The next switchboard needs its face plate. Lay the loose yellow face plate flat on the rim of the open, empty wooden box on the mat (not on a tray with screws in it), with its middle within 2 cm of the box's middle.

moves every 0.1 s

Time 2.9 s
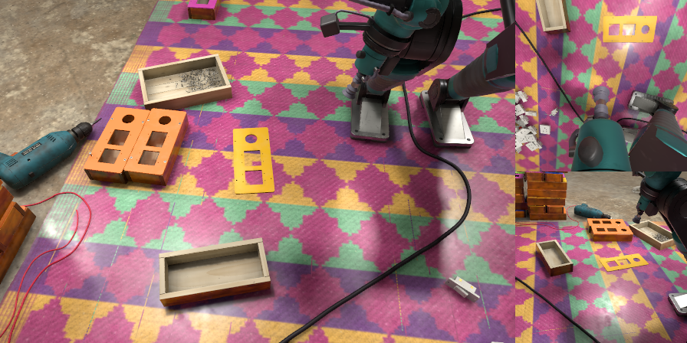C553 R540610376467594493471497596040e489540371

hold
R501502500e496510522
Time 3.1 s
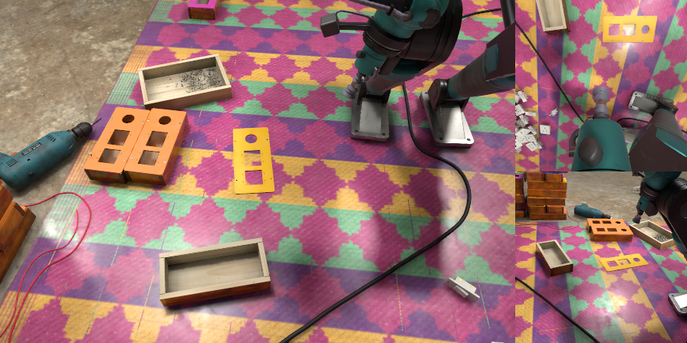C553 R540610376468594493471497596040e489540371

R502507499e493524552
R499511500e496527562
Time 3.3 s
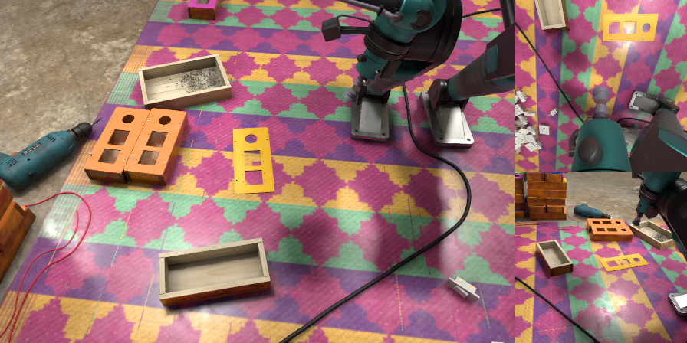C553 R541612376468594494471497596040e488546382

R497510501e499517539
R498505501
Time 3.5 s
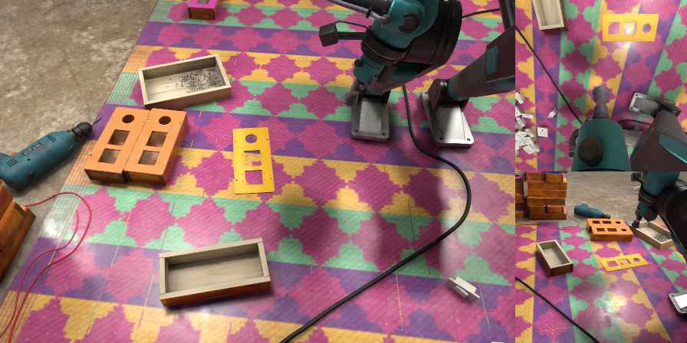C553 R540614376467594493471497596040e488550391

hold
hold
hold
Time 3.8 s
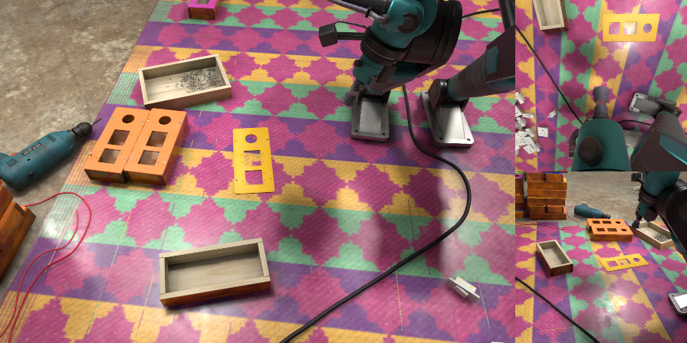C553 R540614376467594493471497596040e488550391

R488506500501500497500
R475513499501500494500
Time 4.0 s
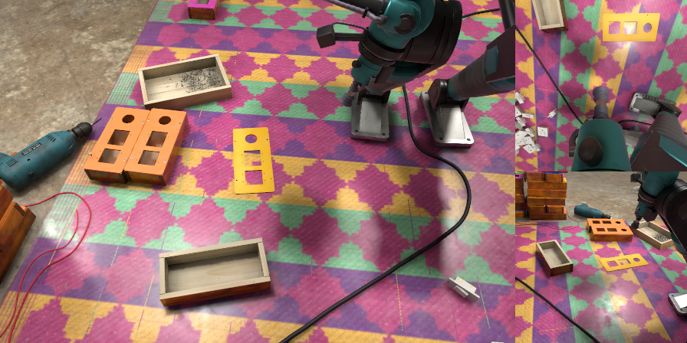C553 R538615376469595494471497596040e486548392

R468524499501500493500
R466535499502500492500
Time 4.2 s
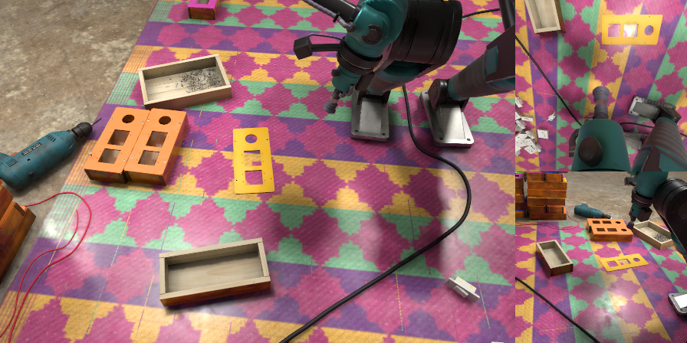C553 R531620376474596494470498595040e482542395

R468542500502500492500
R472544500501500493500
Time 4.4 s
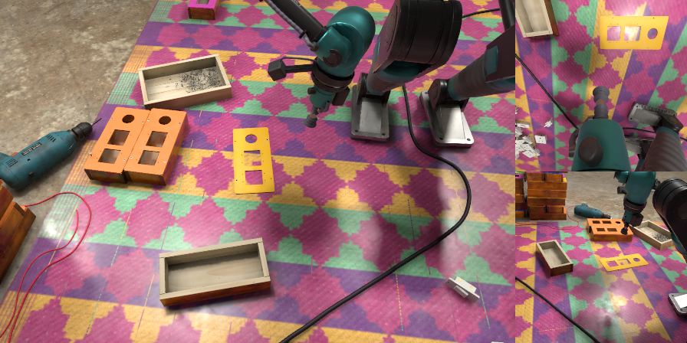C553 R525627375478598496470497595040e481540397

R475546499501500493500e504506498
R477548499501500493500e508512494
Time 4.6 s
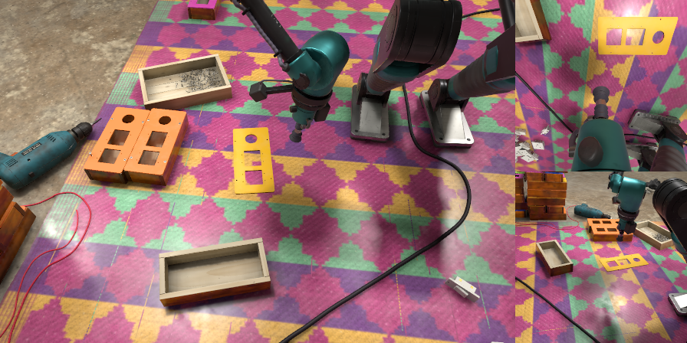C553 R518640375485599497470498595040e482542396

R479548499501500494500e512517494
R481548500501500494500e516521492
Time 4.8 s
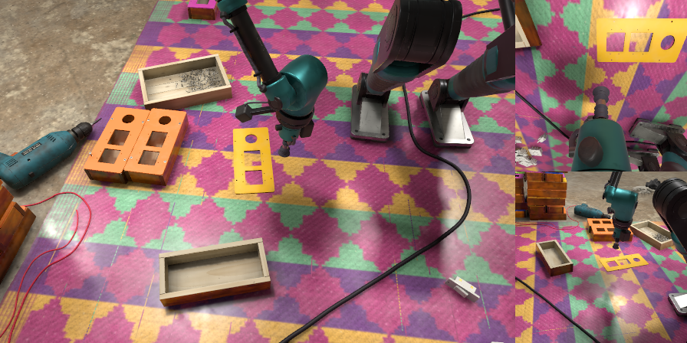C553 R513651375490599498470499595040e485546395

R484545501501500493500e519524489
R487540500501500494500e521523488
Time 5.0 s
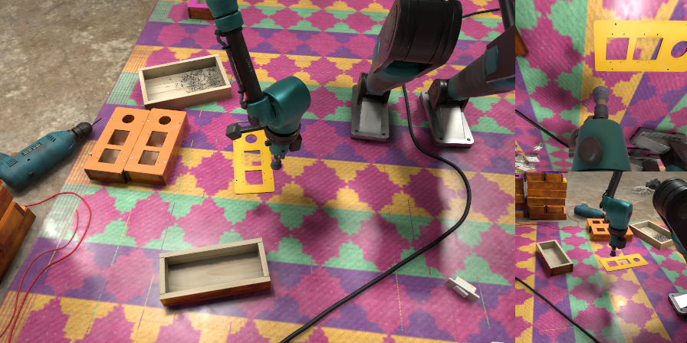C553 R510661376495600500470499595040e489551392

R491531499500500496500
R493521499500500497500
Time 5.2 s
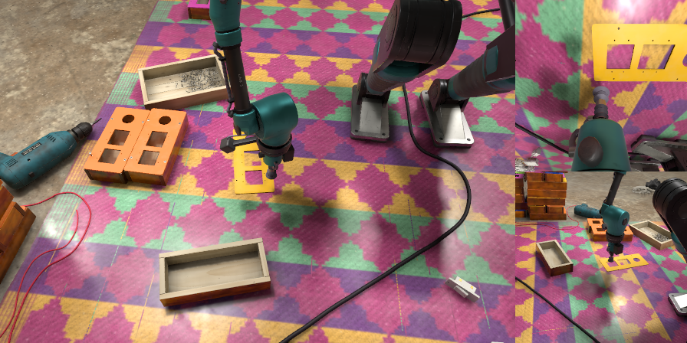C553 R508668375499600500470500595040e493555390

R496510499
R498503500
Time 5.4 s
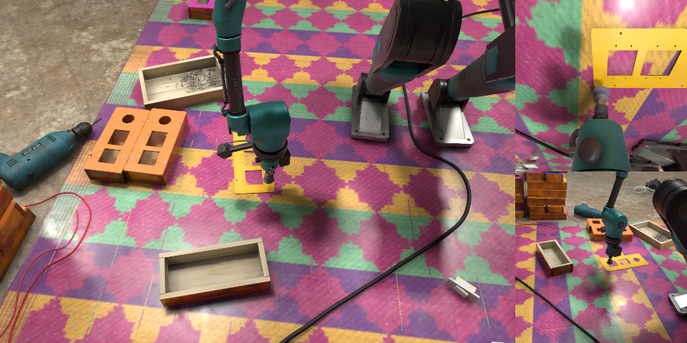C553 R507671375500600500470500595040e496557390

hold
R500500500
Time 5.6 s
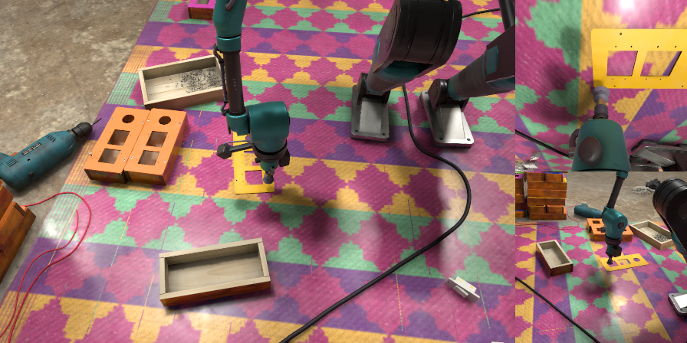C553 R507671375500600500470500595040e496558390

R500501500
R500507500
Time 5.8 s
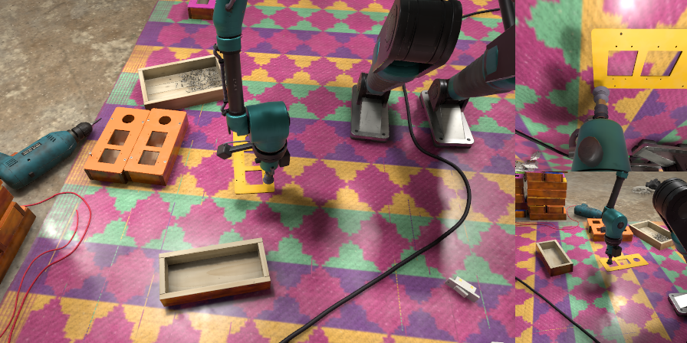C553 R507671375500600500470500595040e496558390

R501514500
R501515499
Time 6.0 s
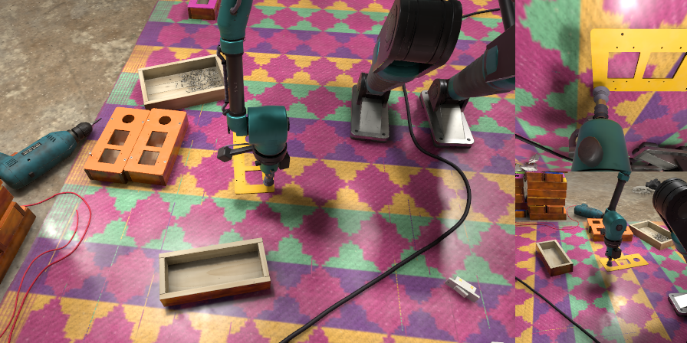C553 R507673375500600500470500595040e499561391

R499513500
R499510500
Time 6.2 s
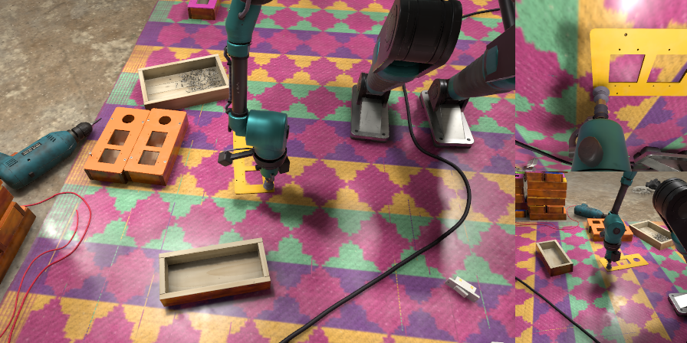C553 R507677375500600500470500595040e503564393

R500507500499500500460
R500504500
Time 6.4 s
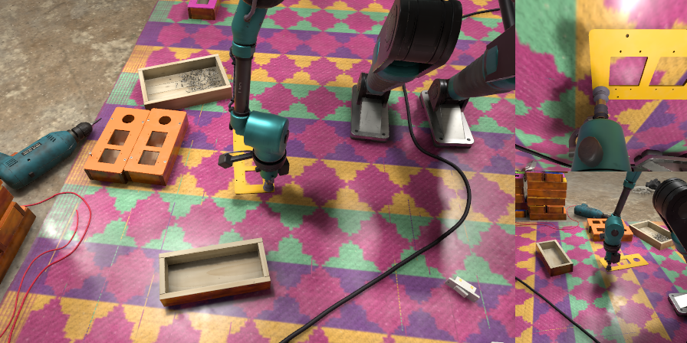C553 R507679375500600500470500596040e505565394

R500502501
hold
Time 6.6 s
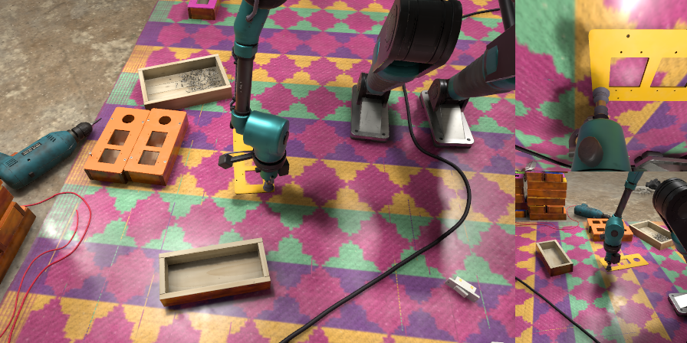C553 R507679375500600499470501595000e506566394

R500501500
hold
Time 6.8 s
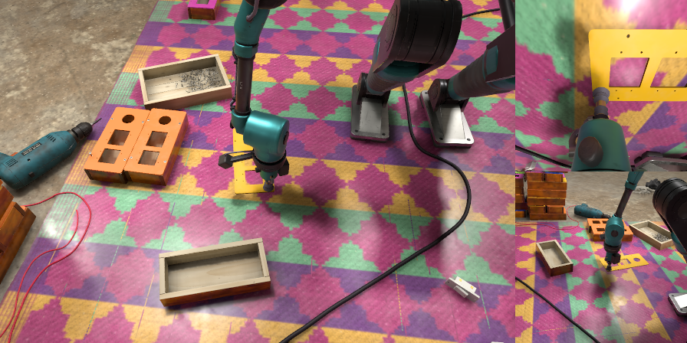C553 R507679375500600499470501595000e506566394

hold
R500493498
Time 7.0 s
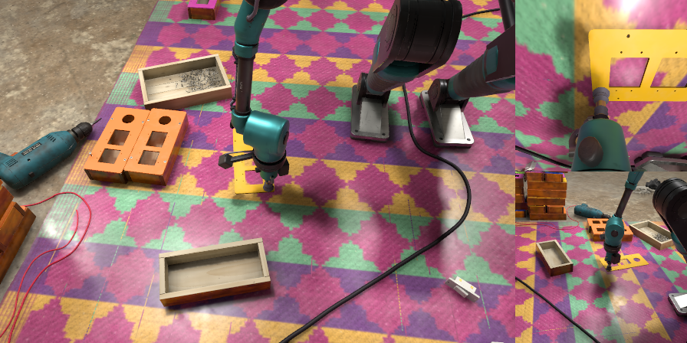C553 R507679375500600499470501595000e506566394

R500483497500498500500
R499473493501491500500
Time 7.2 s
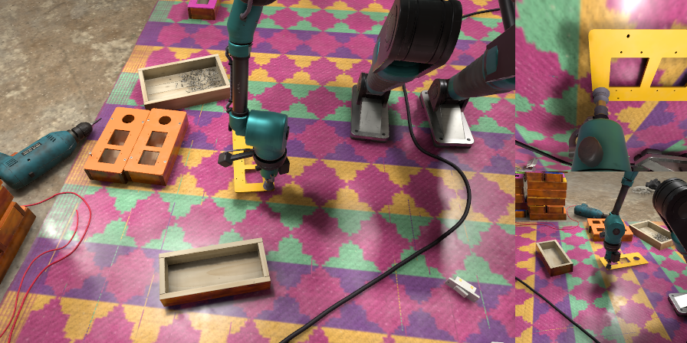C553 R507676374500600499469501595000e501562392

R498467488501483500500e469468477
R496467482501475500500e475472480
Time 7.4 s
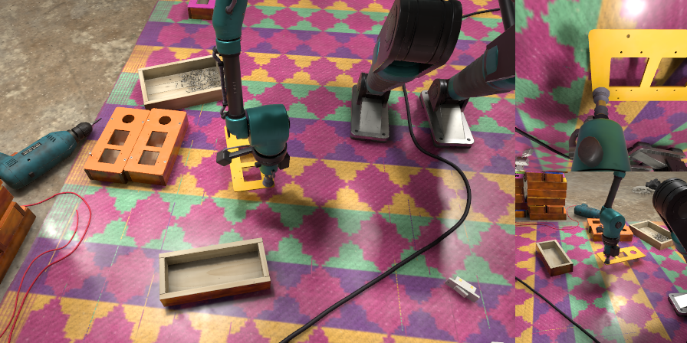C553 R506669372500600499457501590000e494555387

R496472477501470500500
R496479473500468500500
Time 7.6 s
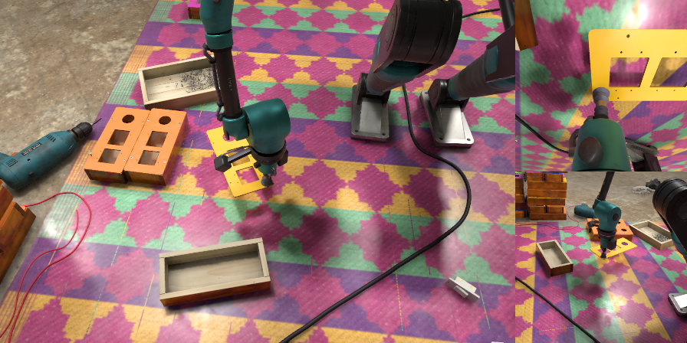C553 R505662367500600499438500578000e490550383

R495484470500467500500
R495489470500467500500
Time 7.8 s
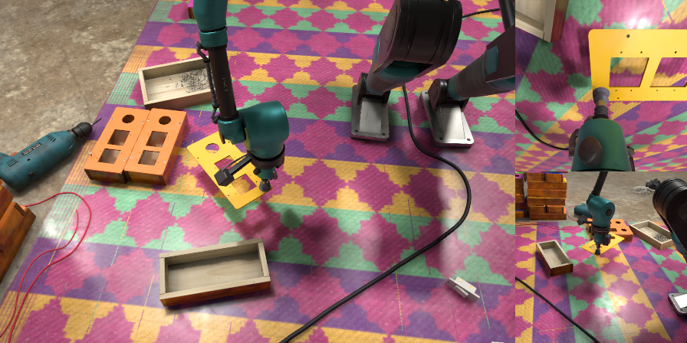C553 R504659360500600499420500560000e489548381

R495493470500467501500
R495497470499467501500
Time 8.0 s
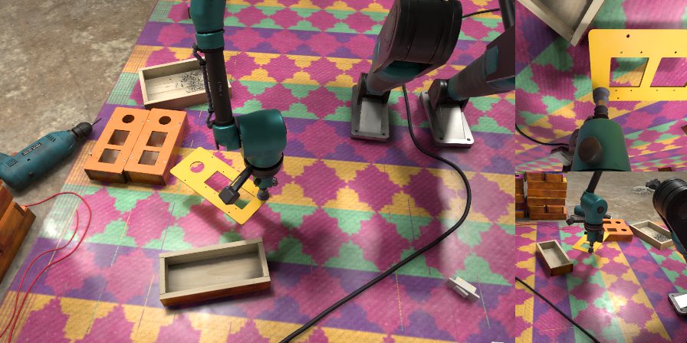C553 R503657353500600499408500538000e489547378

R495499470499468501500
R495503471500467501500
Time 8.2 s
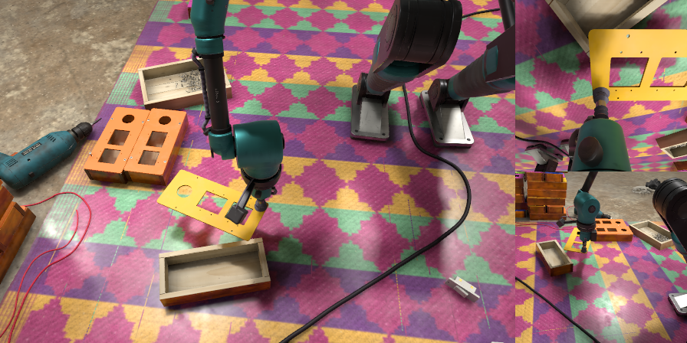C553 R502657347500600498401500514000e491548376

R495506473500467501500
R496508477500471501500
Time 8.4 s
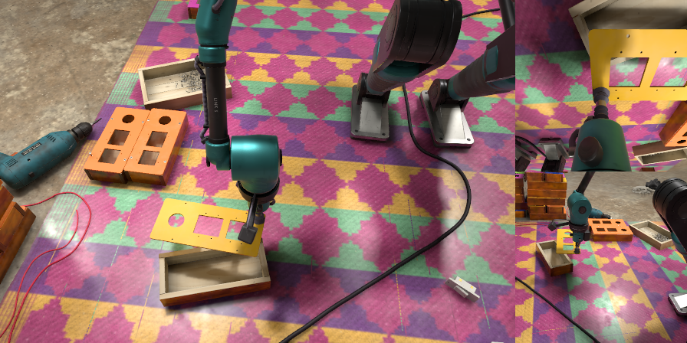C553 R501658341500600498401499489000e494551374

R497510483500475501500
R498511489499482501500
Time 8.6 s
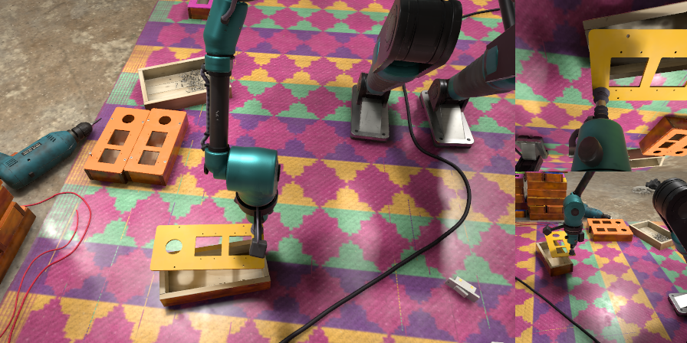C553 R500660337500600499405499470000e499554373

R498511494499489501500
R499507498500494500500
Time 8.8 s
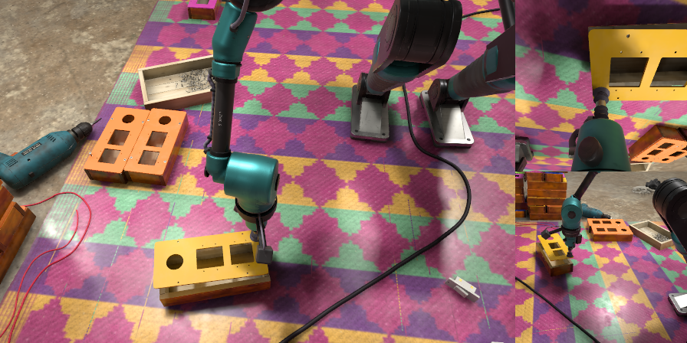C553 R500663335499600498408499462000e502557372

hold
hold
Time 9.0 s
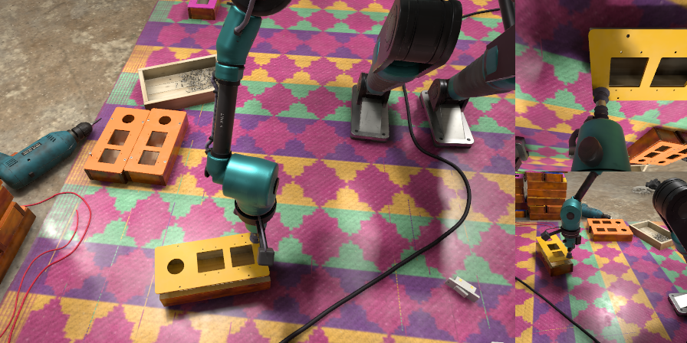C553 R500663335500600498408499460000e503558372

hold
R500506499501500500500
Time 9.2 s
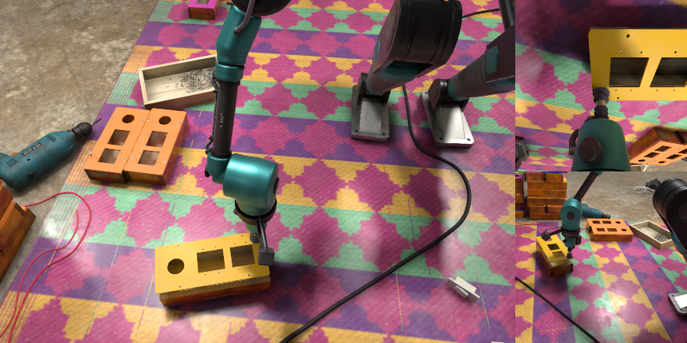C553 R500664335500600498408499460000e503558372

R500512499502501500500
R501512500502501500500
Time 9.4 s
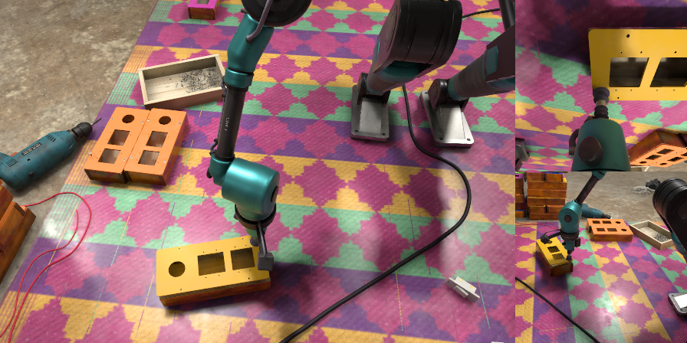C553 R500666335500600500408500461000e508561372

R501509500
R500507500
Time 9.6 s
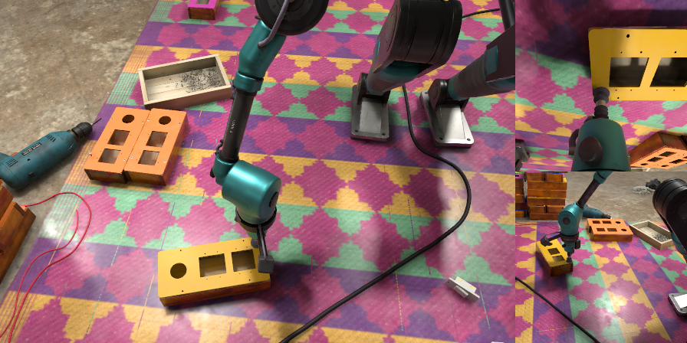C553 R500668335500600501408501461000e513564371

R500505500
R500504501
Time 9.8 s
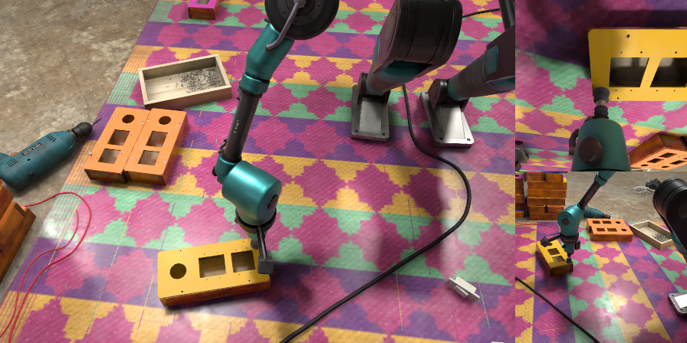C553 R500669335500600500408500461000e516565370

R500503501501500500500
R501503502
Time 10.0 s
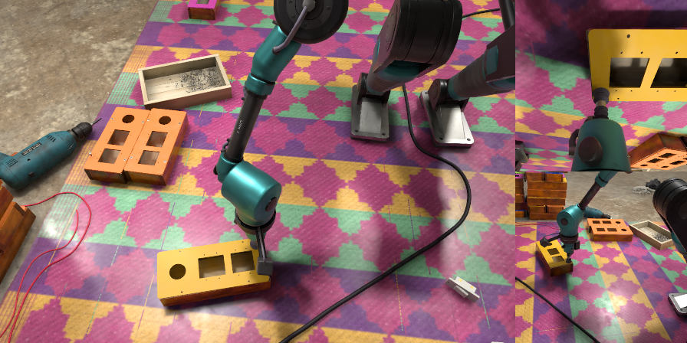C553 R500669334500600501408501461000e519566369

hold
hold
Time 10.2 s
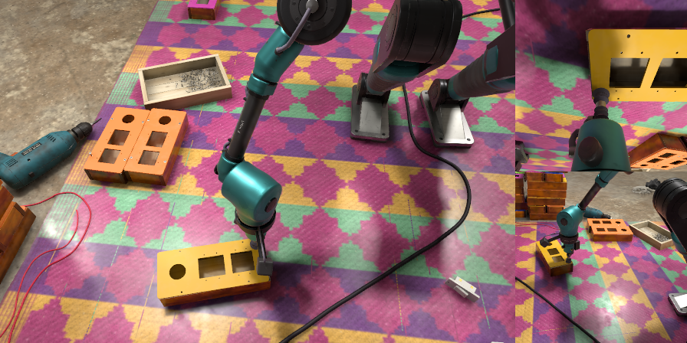C553 R500669334500600501408501461000e520566369

R501502502500500500530
hold
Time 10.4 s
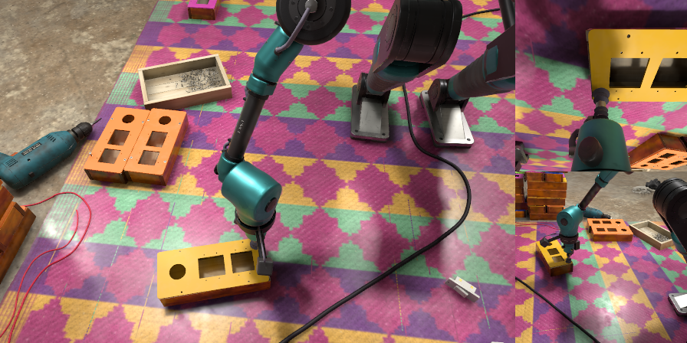C553 R500669334500600501408500461000e520566369

hold
hold
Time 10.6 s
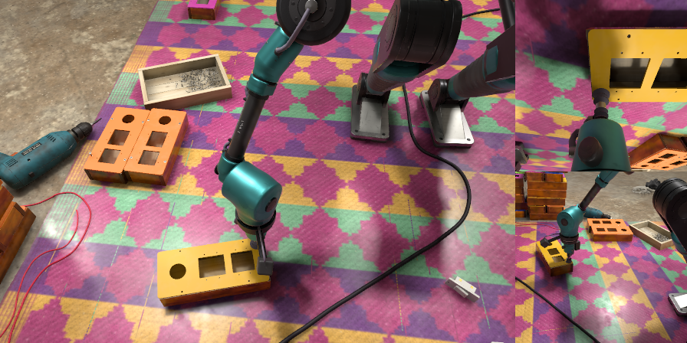C553 R500669335500600501408500461040e520566369

R501500500
R500494499499500501500
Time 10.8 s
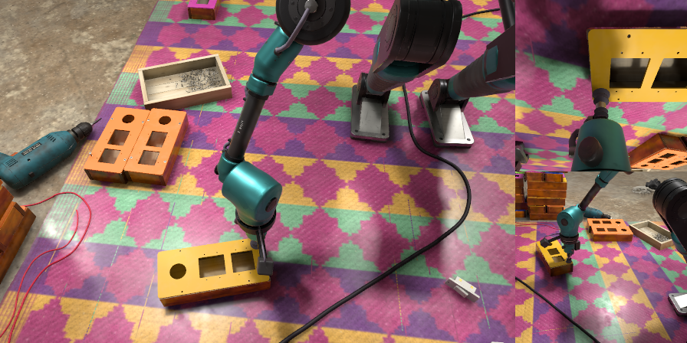C553 R500669334500600501408500461040e520566369

R500487499498500501500
R499479499496500503500
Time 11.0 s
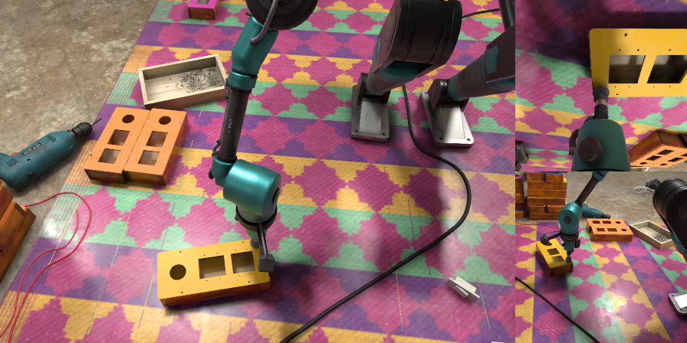C553 R500666334498600499408498461040e510562371

R498470496492500506500
R496463496489500508500
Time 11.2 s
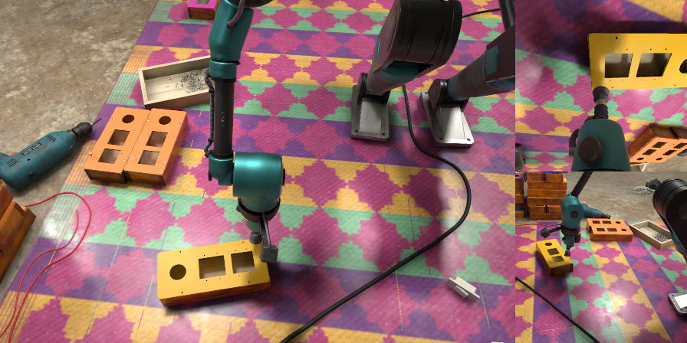C553 R499658333492599491408490461040e499554371

R493461494487500509500
R491461490486500509500
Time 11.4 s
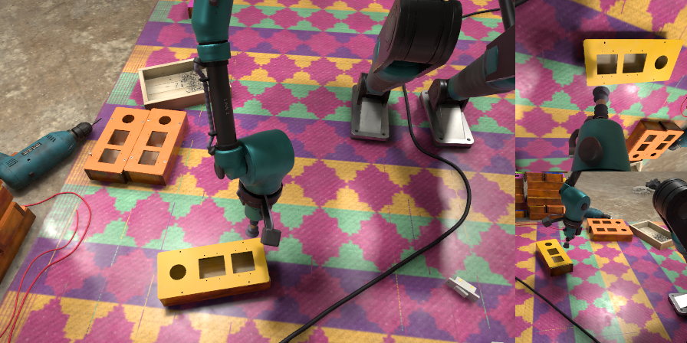C553 R498650332486597481410479463040e492544368

R489464484486500510500
R486468481486501510500
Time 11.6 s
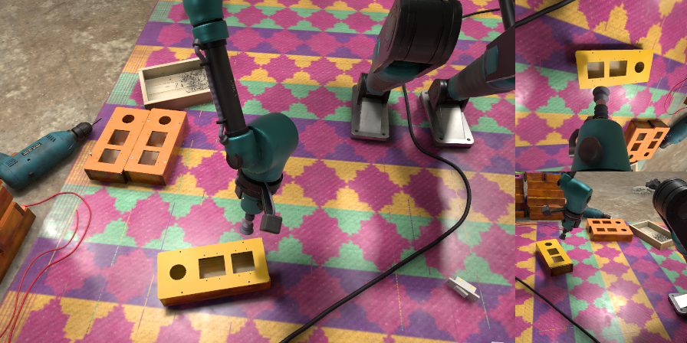C553 R495642328479593470412469466040e487539370

R487476482488501509500
R490484485490500507500
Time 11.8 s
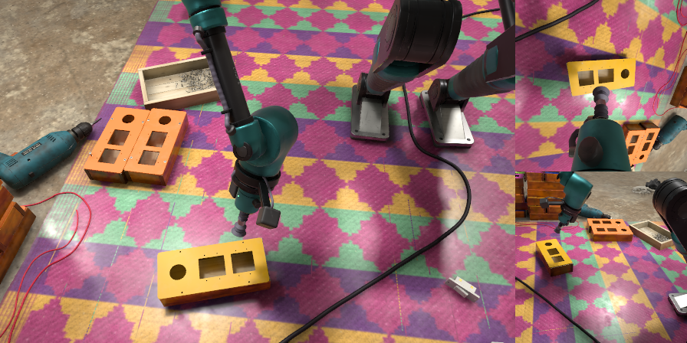C553 R492637324473589462414460469040e485536372

R494492491494500504500
hold
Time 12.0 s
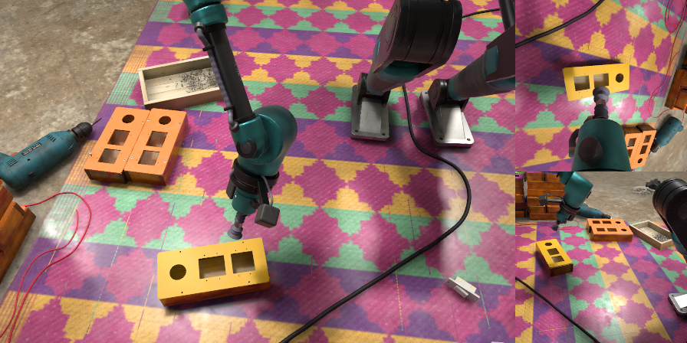C553 R491636322471587459414457471040e484536373

hold
hold
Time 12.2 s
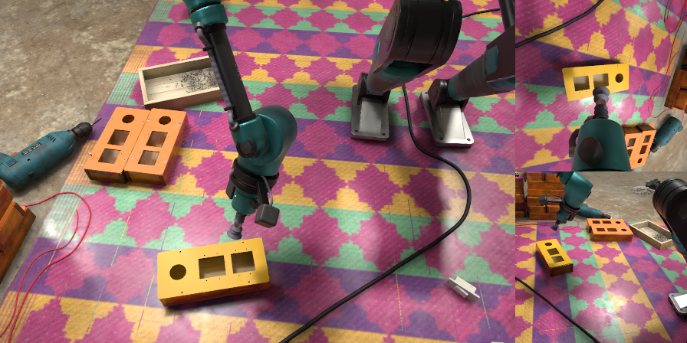C553 R491636323471587459414457471040e484536373

hold
hold
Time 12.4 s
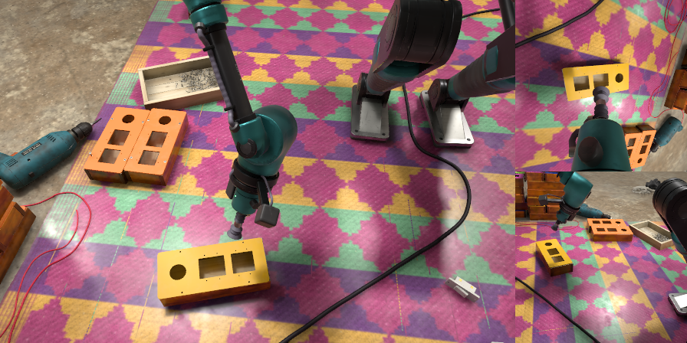C553 R491636323471587459414457471040e484536373

hold
hold
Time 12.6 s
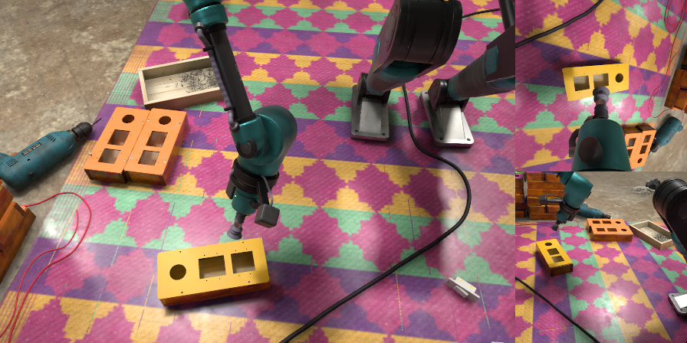C553 R491636323471587459414457471040e484536373

hold
hold
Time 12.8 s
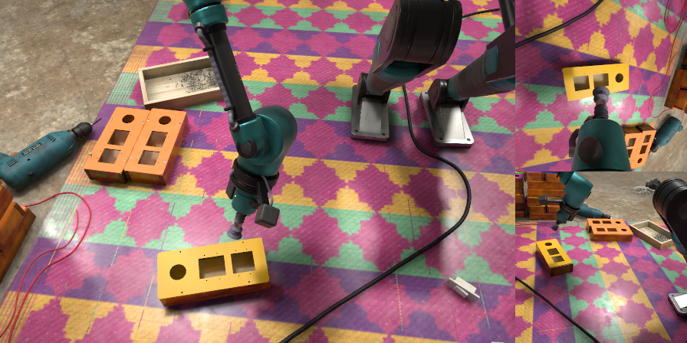C553 R491636323471587459414457471040e484536373

done
